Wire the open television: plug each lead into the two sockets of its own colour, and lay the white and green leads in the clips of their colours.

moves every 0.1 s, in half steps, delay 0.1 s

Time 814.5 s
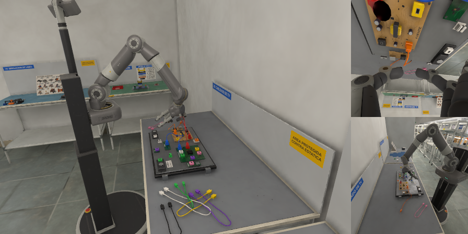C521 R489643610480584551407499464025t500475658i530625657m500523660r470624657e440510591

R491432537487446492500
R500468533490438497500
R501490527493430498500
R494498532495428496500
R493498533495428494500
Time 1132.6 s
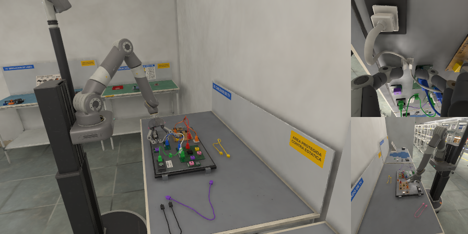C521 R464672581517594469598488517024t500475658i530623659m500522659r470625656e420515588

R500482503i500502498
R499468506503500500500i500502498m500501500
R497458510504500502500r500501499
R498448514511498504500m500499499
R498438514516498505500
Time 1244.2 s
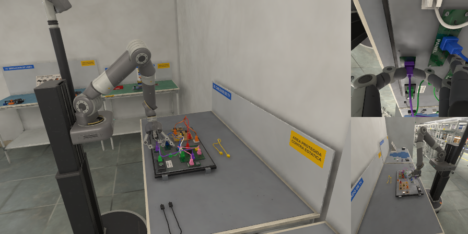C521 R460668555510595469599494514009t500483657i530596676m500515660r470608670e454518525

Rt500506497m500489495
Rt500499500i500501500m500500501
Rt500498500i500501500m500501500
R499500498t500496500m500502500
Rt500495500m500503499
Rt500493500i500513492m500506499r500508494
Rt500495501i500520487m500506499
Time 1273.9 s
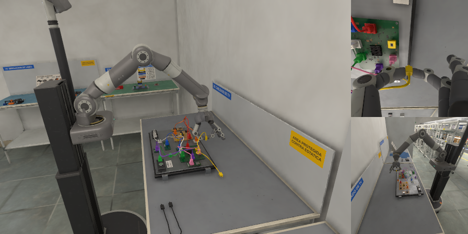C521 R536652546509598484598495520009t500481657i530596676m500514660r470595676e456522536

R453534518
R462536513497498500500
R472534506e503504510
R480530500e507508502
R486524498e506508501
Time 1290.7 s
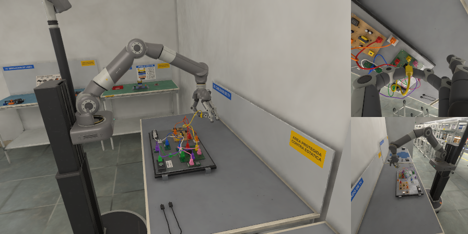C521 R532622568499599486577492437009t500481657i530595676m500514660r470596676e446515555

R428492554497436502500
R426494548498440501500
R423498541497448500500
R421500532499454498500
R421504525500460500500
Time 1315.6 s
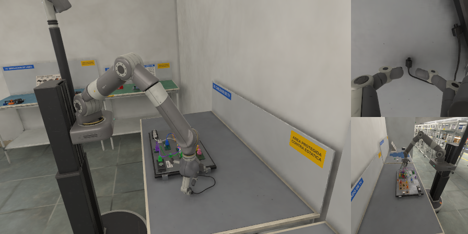C521 R509674463503600505545494589025t500475658i530624657m500523660r470625657e449528484

hold
R500508500498500501500
R501520502495500504500
R501528502
R501528502
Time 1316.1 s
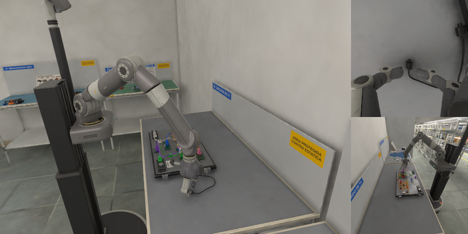C521 R509677464501600503545496589025t500475658i530624657m500523660r470625657e451530485

R499524498
R499518498
R498510501
hold
hold
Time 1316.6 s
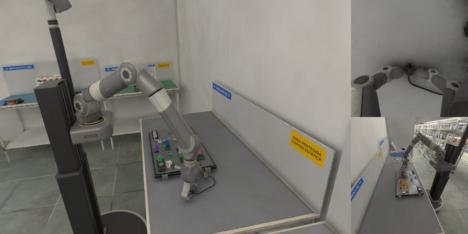C521 R509682464501600503546497589025t500475658i530624657m500523660r470625657e453534485

hold
Rt500506500m500496500
Rt500507500m500495500
Rm500495500
Rt500504500m500495500
Rt500503500m500495500
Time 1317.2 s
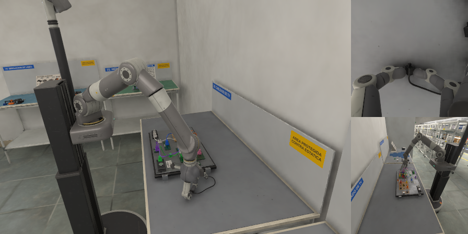C521 R509682464501600503546497589015t500481658i530624657m500518660r470625657e453534485

Rt500498500m500499500
Rt500500498i500499502m500497498r500498502
Rt500502497i500496504m500495496r500493506
Rt500506497i500493506m500490495
Ri500493506r500492506
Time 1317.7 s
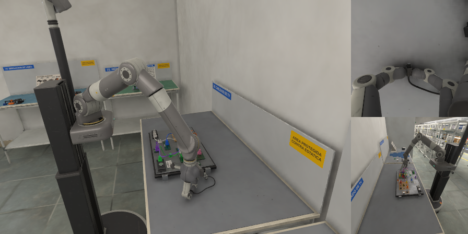C521 R509682464501600503546497589010t500481657i530623659m500514658r470621660e453534485

Ri500492506m500493498r500492506
Rt500506498i500492506r500492506
Ri500492506r500492505
R500498500i500492505m500493497r500492505
R499490498t500506497i500492505m500492497r500492505
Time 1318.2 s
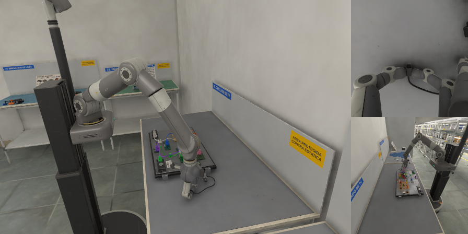C521 R509681464501600503545496589007t500482657i530612667m500513659r470611667e453534485

R499478498i500492505r500492505
R500458503i500492505r500492505
R500438507i500492504r500492504
R502420509
R501410512500502500500
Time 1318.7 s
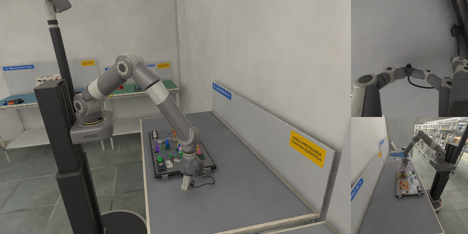C521 R509670465502600503545497589007t500482658i530599674m500513659r470599674e450527486

R499404516i500497501r500496501
R499400518501502502500
R498398517501502502500
R494400515501502502500
R489400516501504502500
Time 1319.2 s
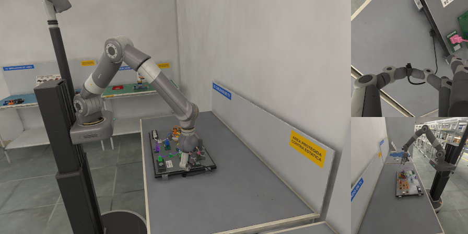C521 R509643469502600503547496588007t500482658i530596676m500513659r470594676e439511494

R486400515
R482400513500502500500
R481400514501504502500
R481400514501504502500
R482400513501504502500
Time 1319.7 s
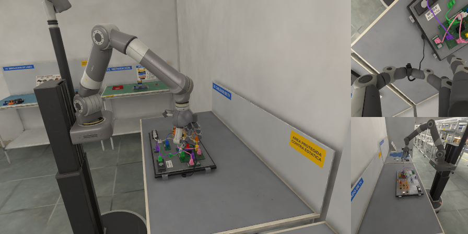C521 R504615473502600503550496586007t500482658i530595676m500513659r470594676e425497502

R481400512
R481400512501504502500
R483406510
R486420511501502502500t500504499i500499501m500495498
R490442507m500496498
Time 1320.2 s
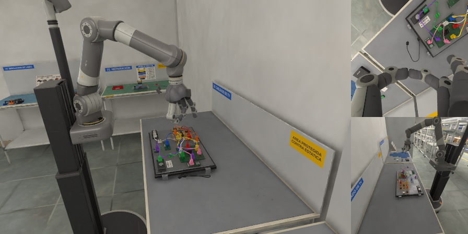C521 R499588476503600503553496585000t500487655i530595676m500507657r470594676e412489510

R495464504t500502502i500529481m500500503r500531481
R498484501500502500500t500503502
hold
Rt500501500m500499500r500508493
R500500500t500501499i500498501m500497499r500499500
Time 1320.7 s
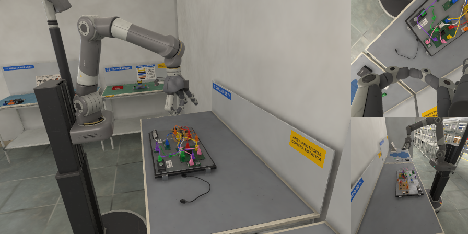C521 R498582477503600504553496584000t500488658i530623658m500509660r470624658e408487512

R500502500i500494505m500496498r500496503
R501528492500498500500t500499499i500495504m500500499r500498502
R501560479500494500500t500493500i500501500m500508500r500501499
R503590468498490501500t500488501i500505496m500514500r500503497
R503606465498488501500t500488500i500505496m500514500
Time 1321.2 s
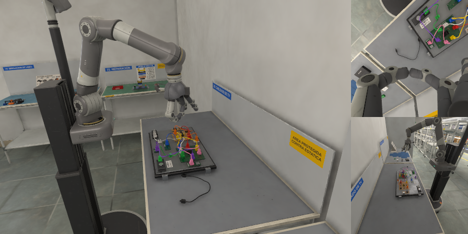C521 R498591474502600503551496586003t500485658i530621660m500511660r470622659e410488510

R502614463497488500500
R503616460497490500500i500504497
R503616460497488500500
R504616459497488500500i500502498
R503616460497488500500
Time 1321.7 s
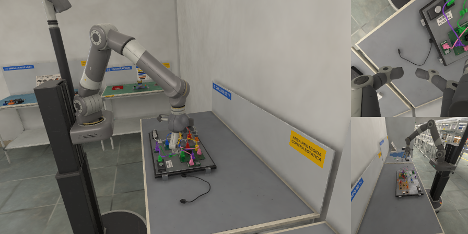C521 R499623463500600502541498591025t500475657i530624657m500523660r470624657e424497500

R503616460497488500500
R504612462498488497500
R502610463498490497500
R500602470497490500500
R501592474497490500500
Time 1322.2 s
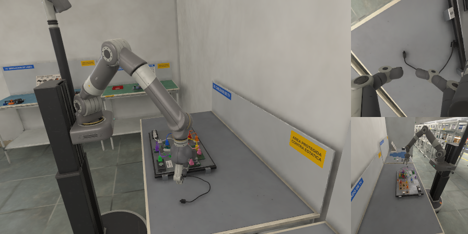C521 R499654453499600501531499595026t500474658i530625657m500523660r470624657e437513487

R500578480499492498500
R501564484
R498544491499498498500
R500526497
R500510500
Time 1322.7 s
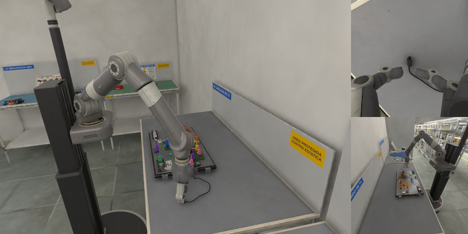C521 R499672449499600500526500597026t500474658i530625657m500523660r470624657e444526479

R500502500
hold
hold
R500512500506498498500
R498526501512498496500
R496532498510500497500
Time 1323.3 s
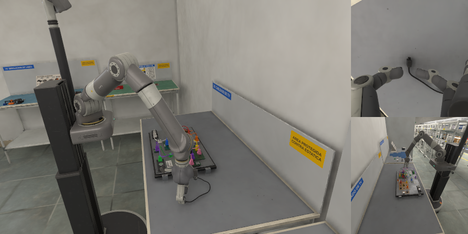C521 R500674449500600502525498597026t500474658i530625657m500523660r470624657e444528478

R499530498
R502524503
R501518502
R499510498
hold
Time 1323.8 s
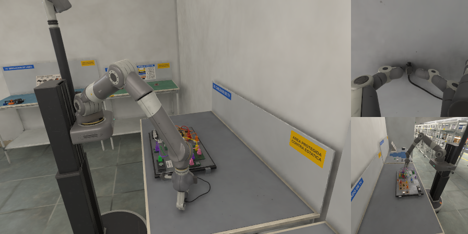C521 R499681449501600506525494597026t500474658i530625657m500523660r470624657e445534473

R500500500
hold
Rt500505500m500496500
hold
Rt500505500m500496500
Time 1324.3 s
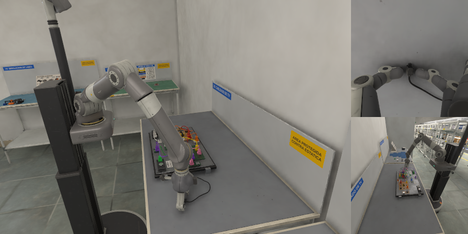C521 R499682449502600506525494597025t500475658i530625657m500523660r470624657e445534472

Rt500504500m500495500
hold
Rt500503500m500496500
Rt500503500m500495500
Rt500503500
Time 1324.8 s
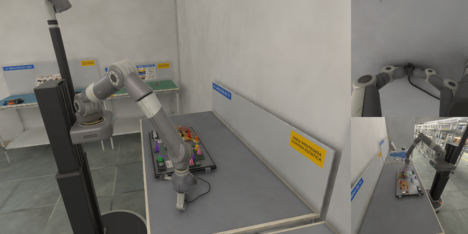C521 R499682449502600506525494597012t500481658i530625657m500516660r470624657e445534472

Rt500499500m500500501
Rt500501498i500498502m500497498r500499502
Rt500503497i500493506m500494496r500496504
Rt500505497m500491495r500493506
Ri500493506r500493506
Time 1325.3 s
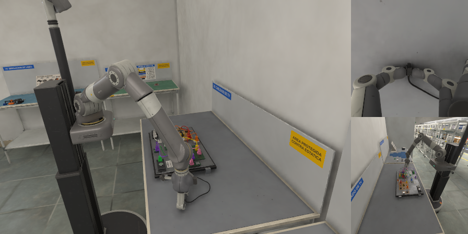C521 R499682449501600506525494597009t500482657i530623658m500514659r470624658e445534472

Rt500506498i500492506r500492506
Ri500492506r500492506
Ri500492506r500492506
Ri500492505m500492497r500492505
R500498500i500493504r500492505
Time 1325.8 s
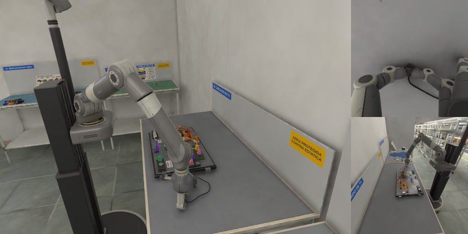C521 R499682449501600506525494597007t500483657i530612668m500513659r470612667e445534472

R500490497i500497502m500492496r500492505
R498484491500498500500i500494503r500492505
R497480480500492500500
R496482465500484500500
R494486449500476500500i500496502
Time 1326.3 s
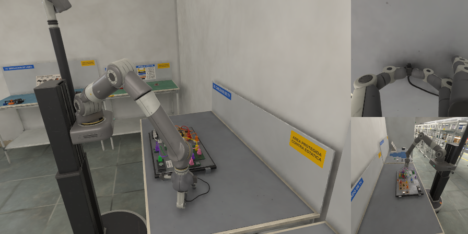C521 R499679447501600506522494597007t500483657i530603673m500513659r470601674e443533472

R493492440500468500500i500495502r500499500
R493496438500464500500
R492500436500464500500i500496502r500499500
R493500440499466498500i500497501r500497501
R492500446499472498500
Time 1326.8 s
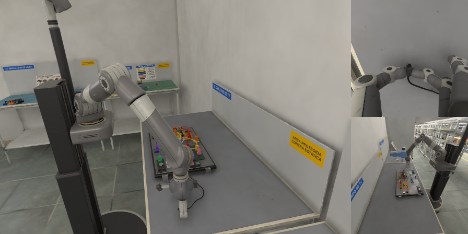C521 R497677431499600507492493599007t500483657i530597675m500513659r470599675e438538463

R493500455498478501500r500496501
R495502461498484501500
R495502461500486500500
R494500462499486498500
R495500461499486498500
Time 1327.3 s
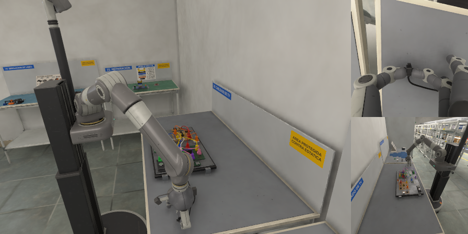C521 R495677418498600506472493596007t500483657i530594676m500513659r470594676e435544457

R495502464500488500500
R495500466500488500500
R495500471500490500500
R497500480500492500500
R499500488
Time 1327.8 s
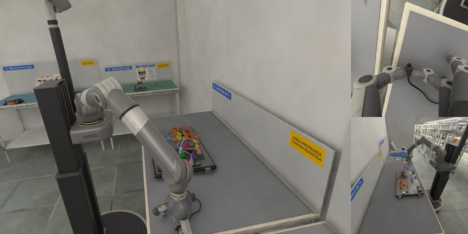C521 R494677408498600506460494591007t500483657i530594676m500513659r470594676e433549453

R501500494497498500500
hold
R500500500500500500500
hold
hold
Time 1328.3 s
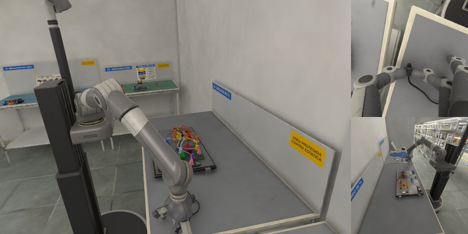C521 R494677407498600505458494591007t500483657i530594676m500513659r470594676e433550453

R499470506500504500500
R497440512500510500500
R496420515500514500500
R494412519500516500500
R497404522500518500500
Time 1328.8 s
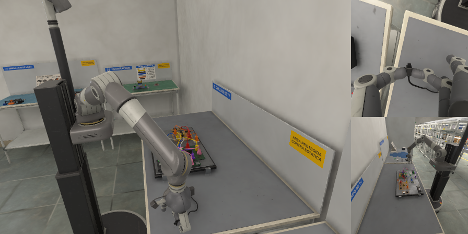C521 R493666409498600505464494593007t500483657i530594676m500513659r470594676e431541455

R496398528501520502500
R497394535501522502500
R497394540501524502500
R495392544501526502500
R495392546500526500500
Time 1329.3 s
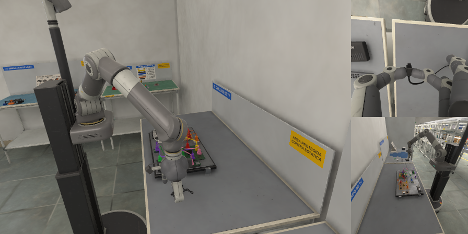C521 R492638417499600505484495599007t500483657i530594676m500513659r470594676e425520466

R493394548500526500500
R493398550501526502500
R494406555501524502500
R495416559501522502500
R493422563501520502500
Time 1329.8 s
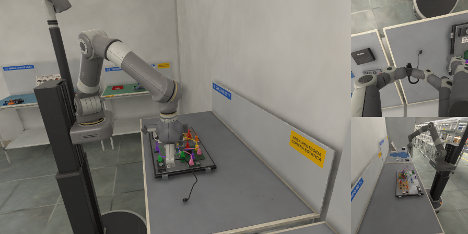C521 R491610431501600504508496600007t500483657i530594676m500513659r470594676e417502482

R491424567503520500500
R491426567503520500500
R492428566501518502500
R493436560501516502500
R493446550501514502500
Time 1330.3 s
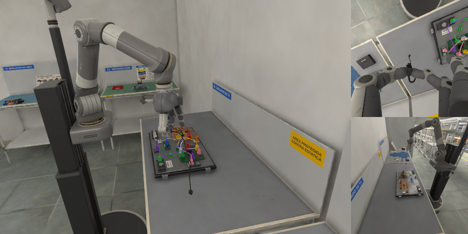C521 R488589449502600504527496596007t500483657i530594676m500513659r470594676e408491498

R495460536501510502500
R497476522501506502500
R500490510
hold
hold
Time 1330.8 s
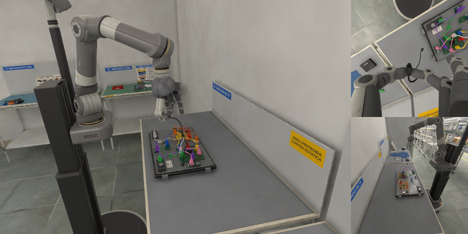C521 R487579458502600504535496593007t500483657i530594676m500513659r470594676e404487505

hold
hold
hold
hold
hold
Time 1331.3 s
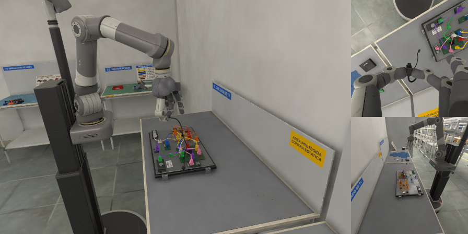C521 R487579457501600504535495594007t500483657i530594676m500513659r470594676e404488505

hold
hold
hold
hold
hold
